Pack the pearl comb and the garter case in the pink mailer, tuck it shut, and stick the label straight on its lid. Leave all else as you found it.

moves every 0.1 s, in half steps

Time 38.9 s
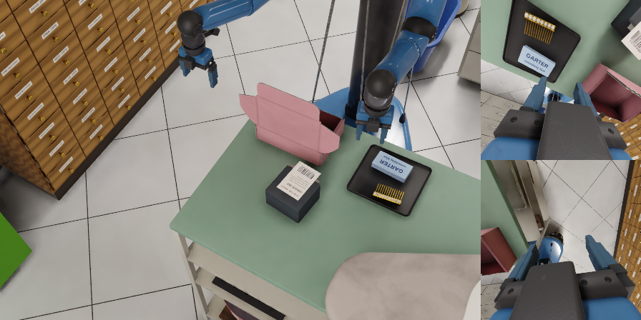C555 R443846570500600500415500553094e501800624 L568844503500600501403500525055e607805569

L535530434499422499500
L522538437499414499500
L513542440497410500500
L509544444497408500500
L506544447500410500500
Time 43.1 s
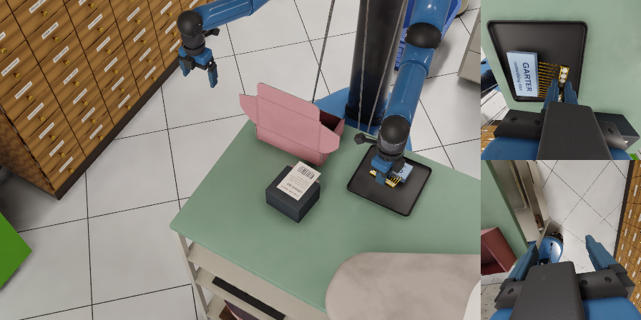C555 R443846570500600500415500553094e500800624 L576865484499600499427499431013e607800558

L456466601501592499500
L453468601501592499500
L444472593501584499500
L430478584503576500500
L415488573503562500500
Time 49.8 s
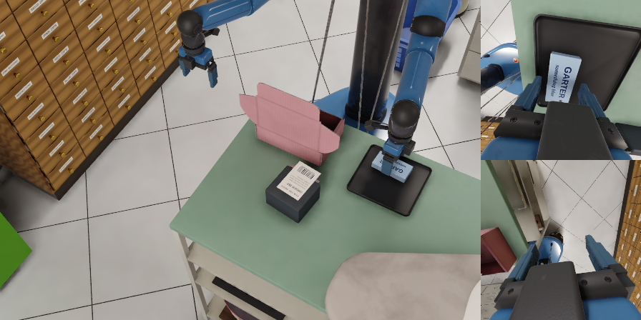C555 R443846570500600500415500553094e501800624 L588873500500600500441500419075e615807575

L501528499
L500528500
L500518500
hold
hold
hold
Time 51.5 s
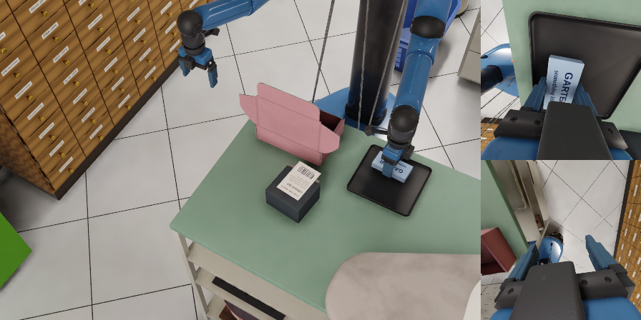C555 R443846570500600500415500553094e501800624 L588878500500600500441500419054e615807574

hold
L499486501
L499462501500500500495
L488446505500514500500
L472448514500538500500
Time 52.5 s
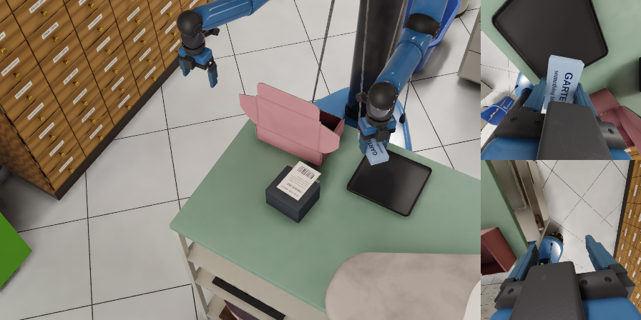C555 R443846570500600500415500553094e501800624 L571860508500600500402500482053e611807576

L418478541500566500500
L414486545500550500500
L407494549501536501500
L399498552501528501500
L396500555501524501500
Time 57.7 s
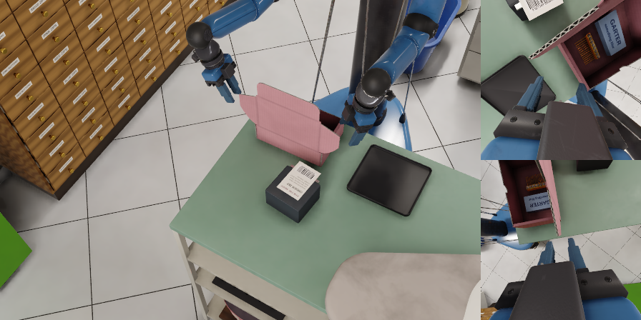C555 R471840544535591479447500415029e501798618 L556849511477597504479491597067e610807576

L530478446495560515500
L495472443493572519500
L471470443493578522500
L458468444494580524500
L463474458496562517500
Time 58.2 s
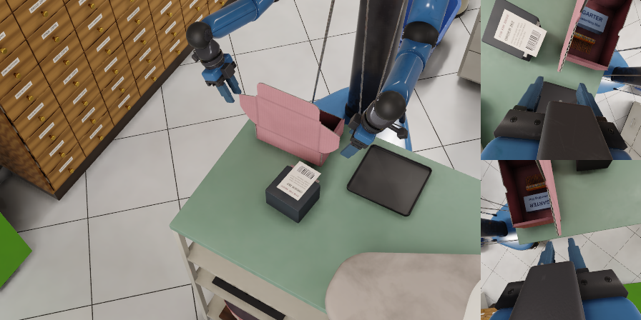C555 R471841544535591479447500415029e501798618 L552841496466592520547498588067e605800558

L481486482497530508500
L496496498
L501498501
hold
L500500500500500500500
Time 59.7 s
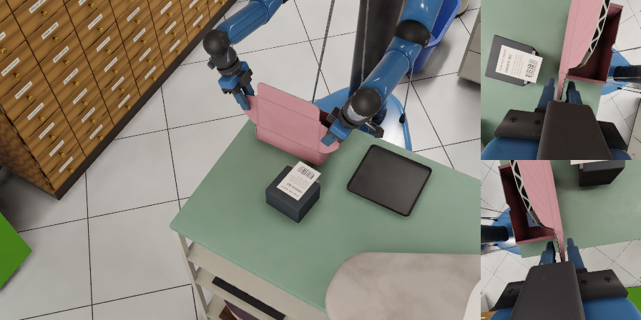C555 R483842537535591479447500415026e506798616 L538841503466591521553500585026e599798558

hold
L501500501
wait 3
R500500500500500500474 L500498500500500500474
hold
hold
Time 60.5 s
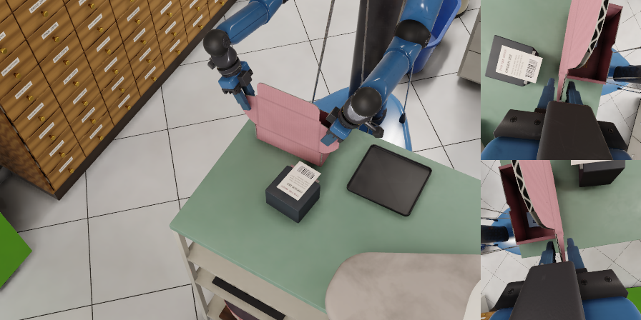C555 R483841537535591479447500415026e506798616 L538841503466591522553500585026e599798558

hold
hold
hold
hold
hold
R501498501500508500500 L503500503500492500500
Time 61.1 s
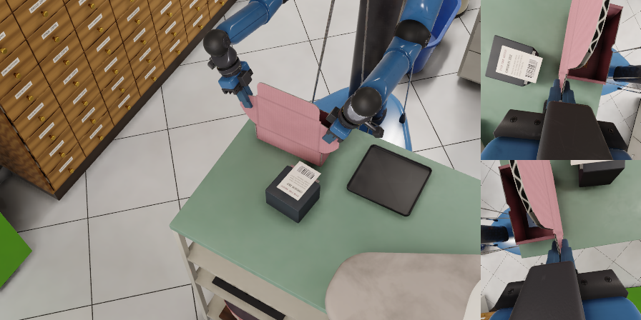C555 R483841537534591478446500416006e506798616 L538841503465591521552500585006e599798558

R504498504500522500500 L503500506500478500500
R507498507500538500500 L504500510500460500500
R509498510500554500500 L504500513500446500500
R512500511500564500500 L503500516500436500500
R514500509500570500500 L502500517500430500500
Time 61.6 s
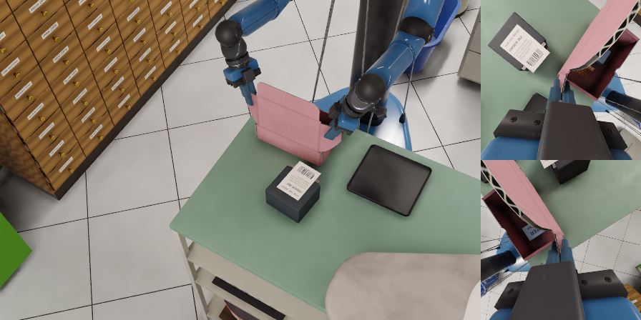C555 R485841539521591465414500449006e513804625 L539841505459591503508500600006e605803567

R517500507500574500500 L500502518500428500500
R517500504500574500500 L498502515500428500500
R517500501500572500500 L495502515500428500500
R517500501499568501500 L493502517499430501500
R518502502494566503500 L493504519496434504500
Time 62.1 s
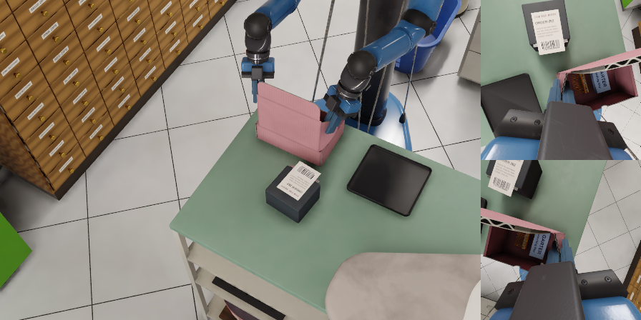C555 R489841540493590458401499515006e523808635 L538841510466591475443501582006e610808581

R521504505490562504500 L495506521491438508500
R522506510481552506500 L500508524486446515500
R522508513475542509500 L501510526482458519500
R520512517471532513500 L507514526476468521500
R519516518467522514500 L510518526470478524500
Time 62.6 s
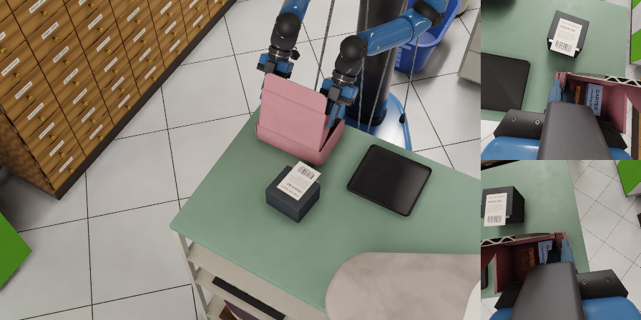C555 R495844543465577447416500555006e530810650 L539843516467577446414500551006e619810594

R519520521464512519500 L511522525468490524500
R516524524463504522500 L514526525465496524500
R514526522463500522500 L513528523463500522500
R512526519468500521500 L513528521465500521500
R509526516469500520500 L510528518468500521500
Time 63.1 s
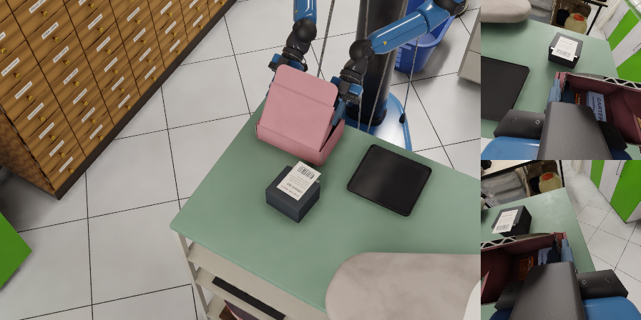C555 R498850549450546426418503557006e532808670 L542849522456546423413496549006e636809604

R508526512472500517500 L506526513471502518500
R507524510474500516500 L507526510474502516500
R507524510478500514500 L507524510475500514500
R505524509479500513500 L505524509478500512500
R505520506482500510500 L501520507482500510500
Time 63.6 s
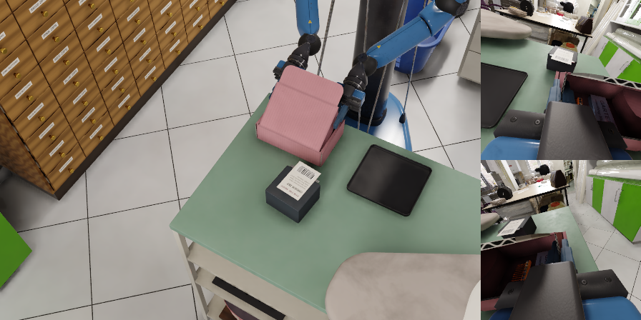C555 R500855551446522419417504556006e531808671 L544855524450521416414496550006e639808604

R503512503490500507500 L500512506490500507500
L499506501
R500502500500500500500
hold
L497502500
hold
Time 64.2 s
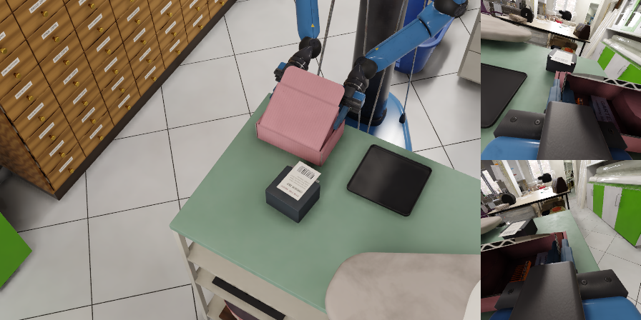C555 R500856552446515417417505556006e531808670 L544856525450515415414495550006e638809603

R500502497501500501540
R500502497501500501540
R500502497501500499540
R499500499501500499540 L499502499500500500500
R497498500500500500540 L500502500500500500500
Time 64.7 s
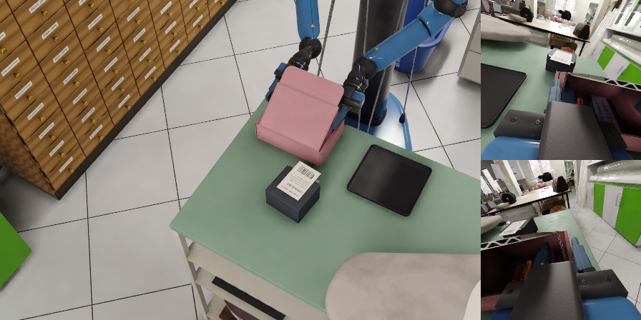C555 R501857552446516417417505555042e531808670 L544856525449515415414496551006e638809603

R499498501500500500540
R499500501500500500538
hold
hold
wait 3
R503498503
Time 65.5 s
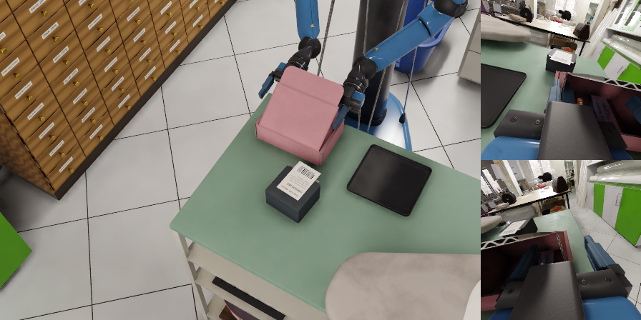C555 R500857552446516417417505555090e531808670 L544856525449515415414496551006e638809603

R509498513503500500500
R517496528507500499500
R527494545510498499500
R524494557514496498500
R507494558520496493500
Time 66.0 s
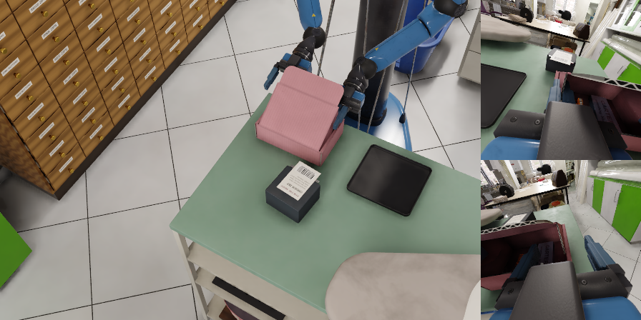C555 R505856561447523418416501554090e528806680 L544856525449515415414496551006e638809603

R487496552525498489500
R472498541526500484500
R464496532526500484500
R466496525524500484500
R468496518522500486500
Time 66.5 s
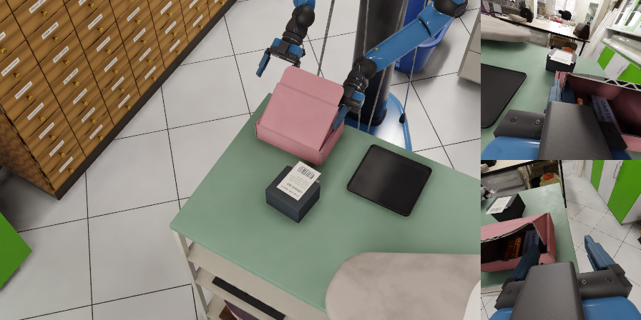C555 R498855572453548426416500554090e536801691 L544856525449515415414496551006e638809603

R472494511522498486500
R474492504522494486500
R478488493524488482500
R481484485525482477500
R483478472528476472500
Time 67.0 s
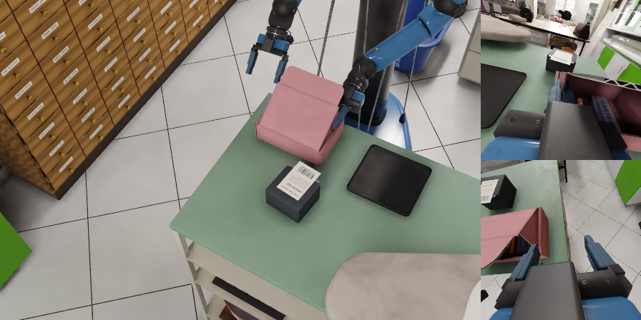C555 R492852573468570436412503547090e545804682 L544856525449515415414496551006e638809603

R484474461533470465500
R489472448535466461500
R497476436533460459500
R511482423525458459500
R529494410508458461500
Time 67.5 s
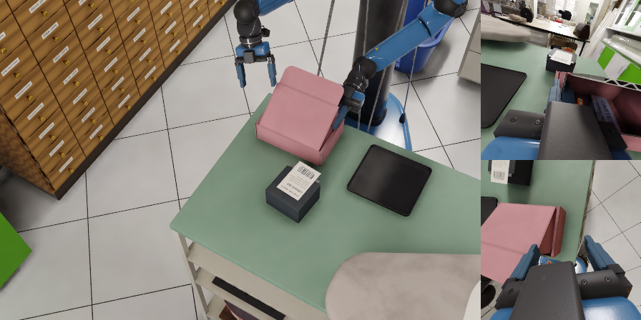C555 R490845557516588456406527519090e527810647 L544856525449515415414496551006e638809603

R544504402494460463500
R551510398491462463500
R552514402489464464500
R546514413489468467500
R541514426492470473500
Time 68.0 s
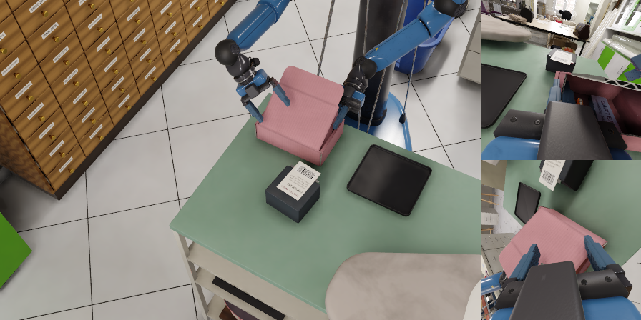C555 R502848531559572463420557483090e511802621 L544856525449515415414496551006e638809603

R541524444494480481500
R542538463498490489500
R538546482500496494500
R530544495
R517534504
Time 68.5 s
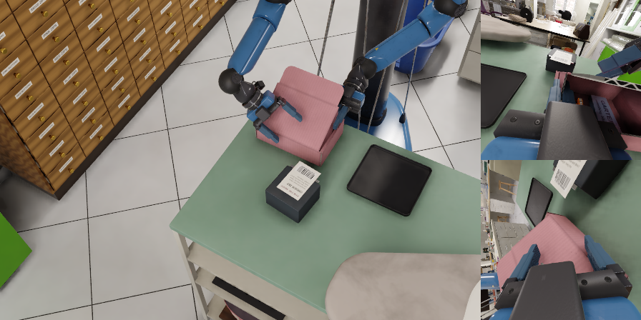C555 R512857522570564468429565473090e507795608 L544856525449515415414496551006e638809603

R507522505
R503512503
hold
R501502501500500500500
hold
L499502499500500500526
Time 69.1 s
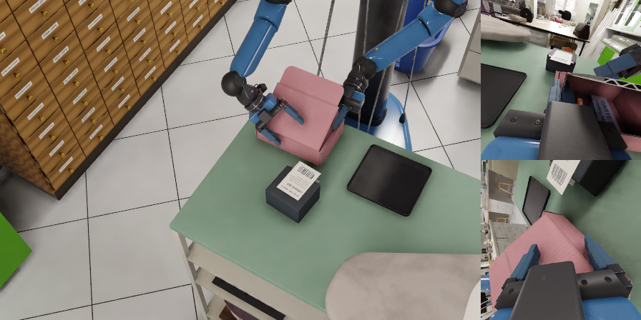C555 R513860523570564468429565473090e507795608 L544856525449515415414496551006e638809603

hold
hold
hold
hold
hold
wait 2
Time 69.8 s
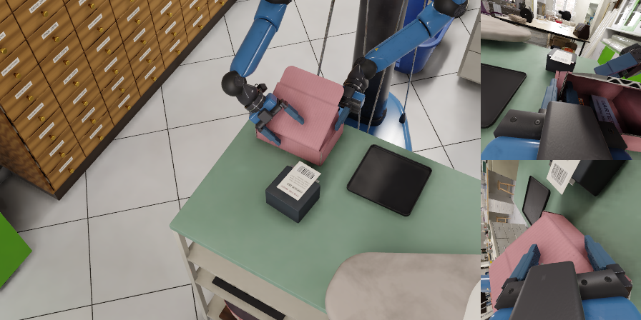C555 R513860523570564468429565473090e507795608 L544857525449515415414496551018e637809603

hold
L500498500
R501500501 L504498504501500499500
L518496524504502496500
L534492544506504492500
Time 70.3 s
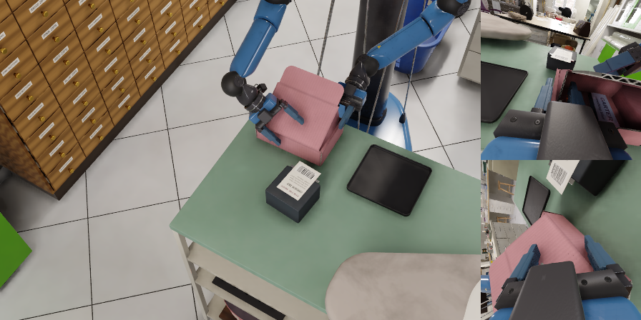C555 R513860523570564468429565474090e507795608 L546856528449518416414497551032e640808604

L545490551506506489500
L547490544508504488500
L540494523518502484500
L529500506528500480500
L524500497532500479500
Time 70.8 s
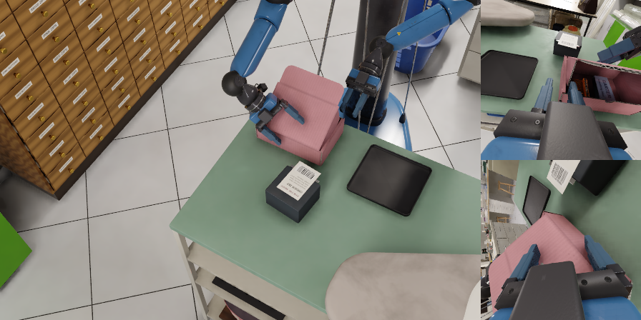C555 R513860523570564468429565474090e507795608 L557855535452540422415500553032e655803609

L520500495532500479500
L519500497535498485500
L518500500543494491500
L518498500551490500500
L516494499563480513500
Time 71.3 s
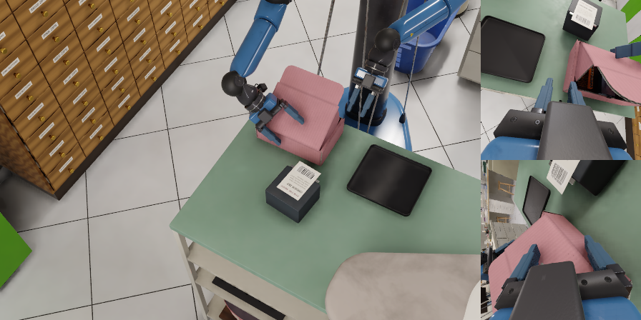C555 R513860523570564468429565474090e507795608 L562854535459569440413490548032e650803616

L510486499571472525500
L506480500577468533500
L500478500582464534500
L494478503583464533500
L491480505584468535500
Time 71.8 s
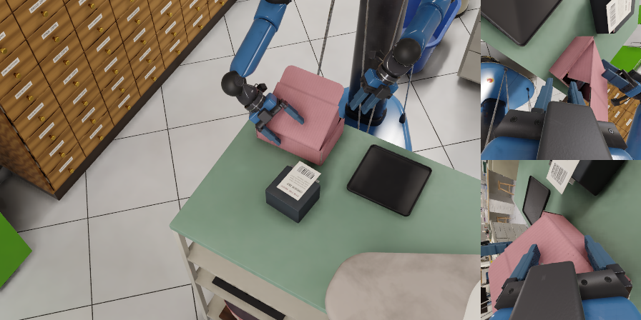C555 R513860523570564468429565474090e507795608 L563849535445583489418444489032e632808614

L487478506576484542500
L483476505565502555500
L478474506554518567500
L478470506544528576500
L481468503537528577500
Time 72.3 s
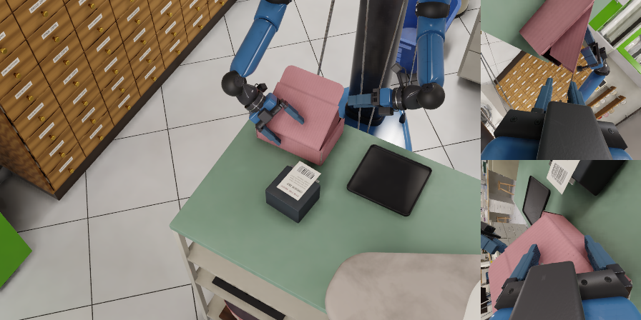C555 R513860523570564468429565474090e507795608 L558842537412533534455421459032e623810597

L486468502531526571500
L491476502523518549500
L496490501512508522500
L497498503503502506500
hold
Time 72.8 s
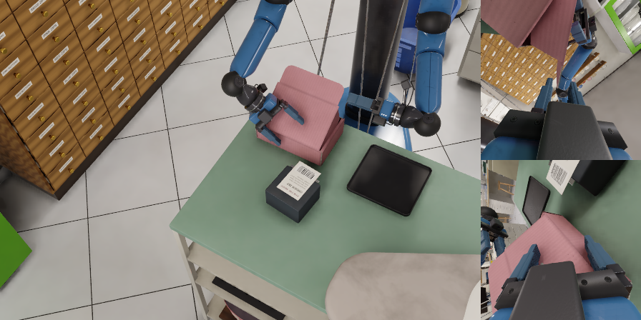C555 R513860523570564468429565474090e507795608 L556838536411500546475416452032e621809583

hold
L500500500501500499500
L500500500
hold
L493500507500502500500
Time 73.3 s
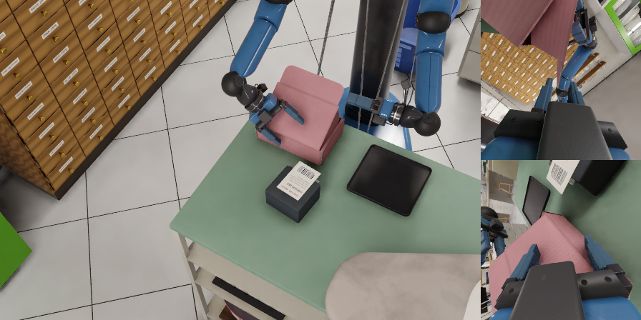C555 R513860523570564468429565474090e507795608 L556838537411500546475416451032e621809583

L482498516
L473498521500504500500
L468500524500508500500
L463500525500508500500
L462500523500508500500
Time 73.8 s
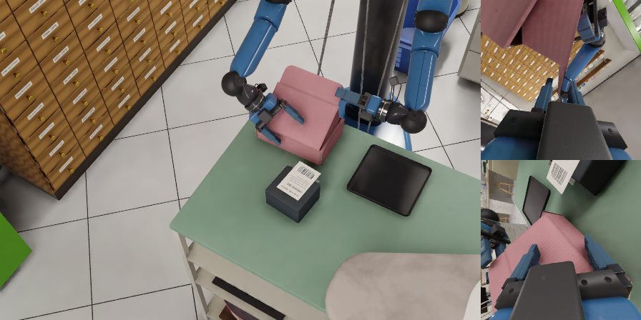C555 R513860523570564468429565474090e507795608 L548838543414500551472416453032e619809584

L472500517500506500500
L488498508
hold
hold
hold
hold
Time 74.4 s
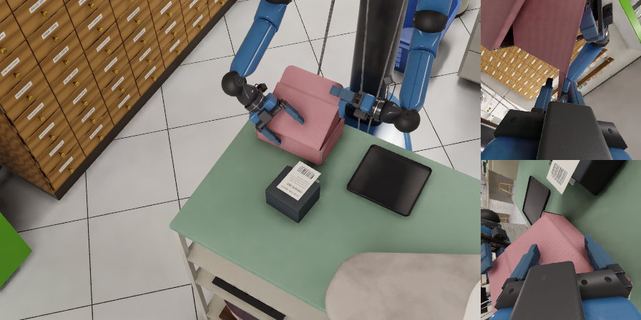C555 R513860523570564468429565474090e507795608 L545838545415500553471416454032e619809584

L500500500500500500468
hold
hold
hold
hold
hold
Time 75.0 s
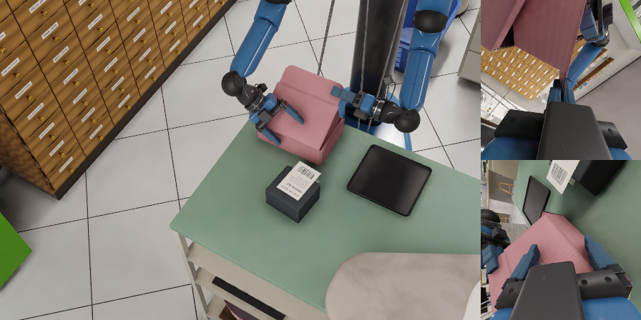C555 R513860523570564468429565474090e507795608 L545838545415500553471416454007e619809584

hold
hold
L500500500497500503500
L503506503482500510500
L504512504465500521500
L503520506449500533500
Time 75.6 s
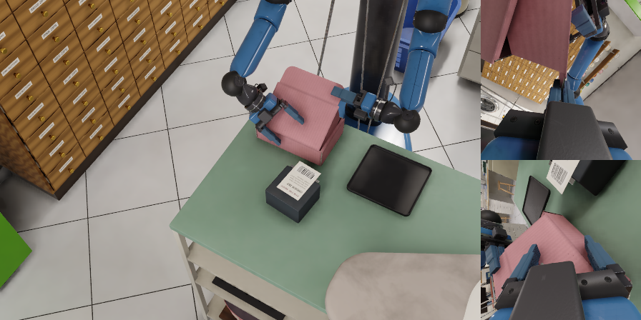C555 R513860523570564468429565474090e507795608 L546840545415500553481407470006e619809584

L503526506434500540500
L501528501425500545500
L499528496422500548500
L495528491419500548500
L493526490421498547500
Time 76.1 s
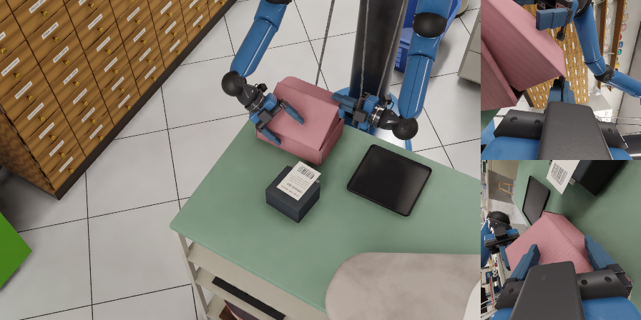C555 R513860523570564468429565473090e507795608 L546847545416500554520407531006e617808580

L492522488431498543500
L492516488443498535500
L493510490458498525500
L495506491472500517500
L496502496484500509500
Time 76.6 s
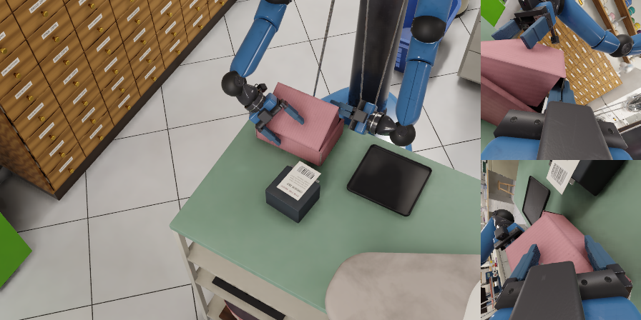C555 R513860523570564468429565474090e507795608 L544851542416500554543441568006e615807574

L499500499
hold
hold
L503492506520500490514
L505486509542500475500
L507482510548498470500
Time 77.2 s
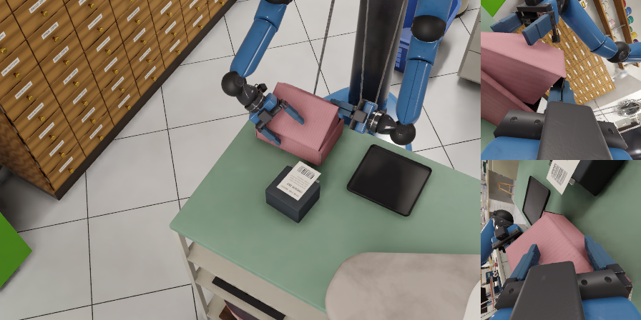C555 R513860523570564468429565474090e507795608 L544850543416500554537427558006e616808576

L508482509548498470500
L514484504544498474500
L523488496537496478500
L538492482525492486500
L547492474516488491500
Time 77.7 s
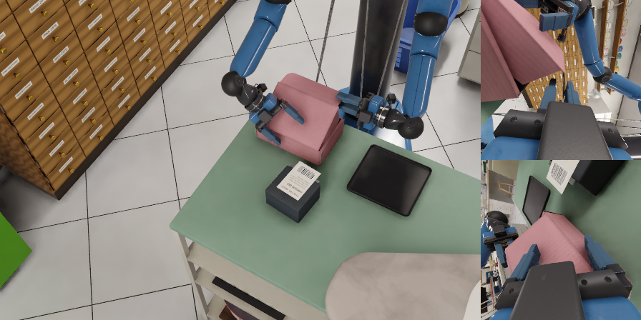C555 R513860523570564468429565474090e507795608 L548846543414501551517406529020e619809582

L542482481512486481500
L530466492512484465500
L515454505513482454500
L505450514513482448500
L483462526513474451500
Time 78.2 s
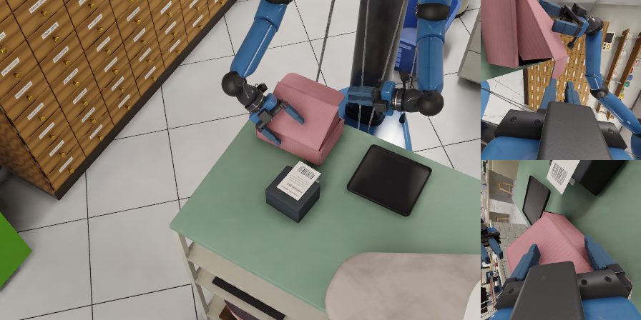C555 R513860523570564468429565474090e507795608 L557837541411526537478404517020e623810597

L451482538507456459500
L435496545502448469500
L437502543500452476500
L442506541500456479500
L447506537500460482500
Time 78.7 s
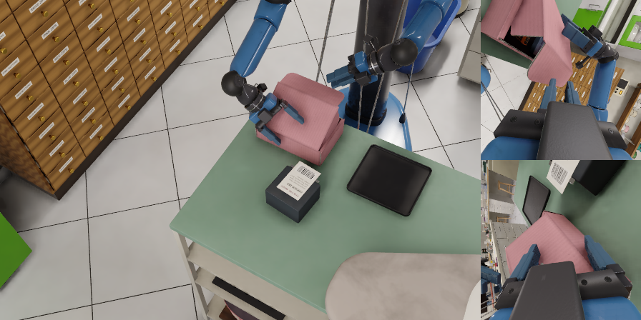C555 R513860523570564468429565473090e507795608 L543835551414551504448414499020e637807617

L451506533500462482500
L453506531498466483500
L457504530498470486500
L472500520499480493500
L488498508500490497500
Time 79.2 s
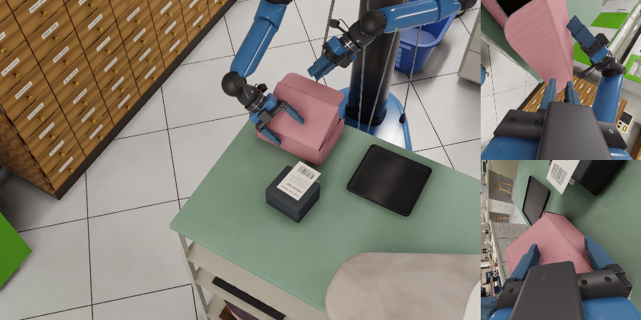C555 R513860523570564468429565474090e507795608 L531836560426564478439423482020e646806607

hold
L501500501
hold
hold
R500502500497500503500 L504518496500502500480
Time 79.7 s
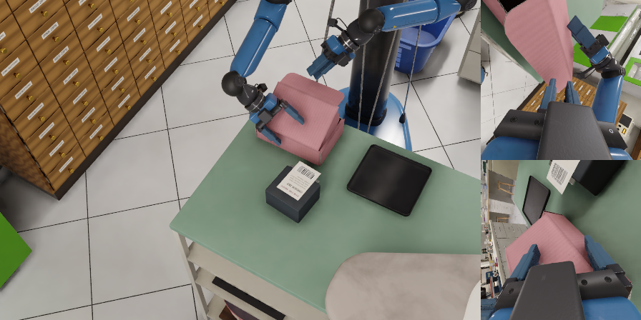C555 R513860523570564468429565474090e507795608 L530836560427564476439424480020e646807606

R501502501494502505500 L509536492500504500500
L505540493
R503504503499500501500 L500538494
L497536494498500507500
L495534491497500511500
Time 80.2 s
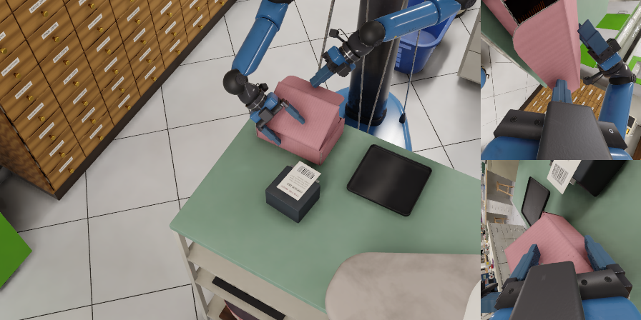C555 R513860523568564465427563472090e508796610 L531846558425563477440422482000e646806608

L492532488496500514500
L489528485495500515500
L488524481493500517500
L487522479495500518500
L488516481496500517500
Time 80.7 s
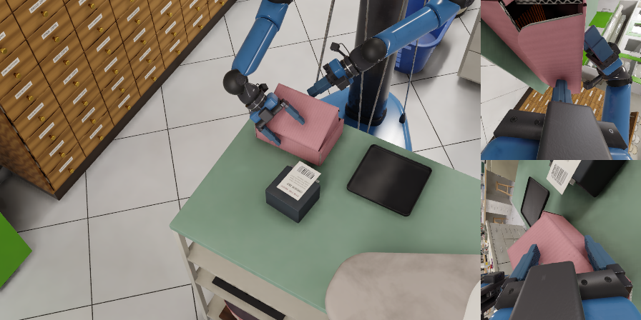C555 R513860523568564465427562472090e509796610 L529853555418551475451414485000e644807609

R501500501500500500500 L491512484495500512500
R503502503496500501500 L492514488497498511500
R505504506491500505500 L495518494497498508500
R505508506490500507500 L497516497497500505500
R505510506491498508500 L499514499
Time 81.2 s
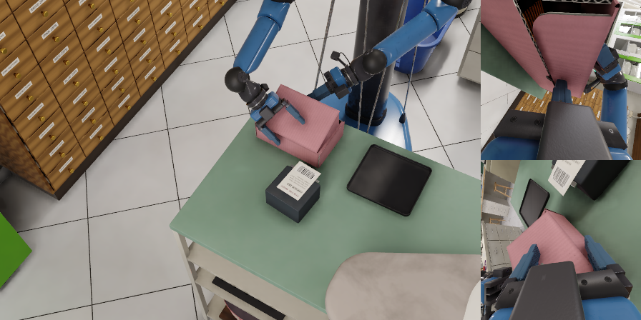C555 R513860523566564461425558469090e510798613 L527858553413541473461409488000e642807609

R504510504493498507500 L499508499
R504510504494500505500 L499504499
R503510503497500503500 L499500501
hold
hold
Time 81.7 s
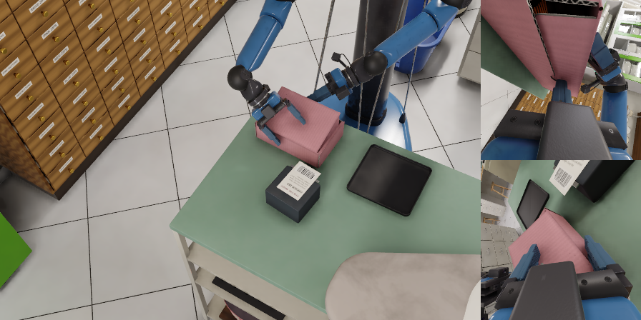C555 R514861523564564457423553465090e512800616 L528860553413541473461409488000e642807609

L496498498
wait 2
R501506501497502503500 L518484505500502500500
R500506500494504505500 L542470508500506500500
R499506499493504507500 L556458488501504501500
R499506499491502508500 L559446461498500504500
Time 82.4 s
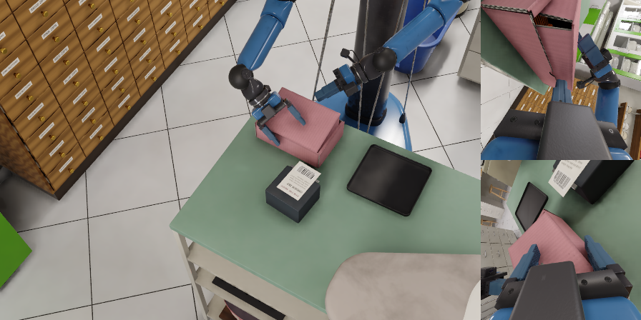C555 R513861523561564454421551465090e513801618 L536854553412541475461409489000e646805615

R501508501488502511500 L557442441498496504500
R500508500487502512500 L551446428500496506500
R499510501487500512500 L532464415498500513500
R499508501487500512500 L513480403495504521500
R500510500487500512500 L498494389493506525500
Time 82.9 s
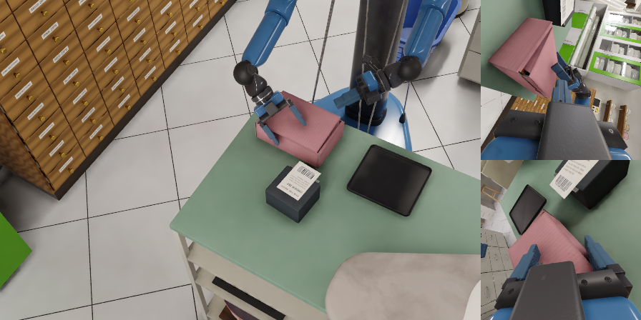C555 R513862523555563445417539461090e516804624 L547843532408530474471405491000e633807618

R500508500487500512500 L491504382493508525500
R500506500490500509500 L490508380493508525500
R500506500491500508500 L488506385493506525500
L482508398494506524500
R500502500497500503500 L474510414496506520500
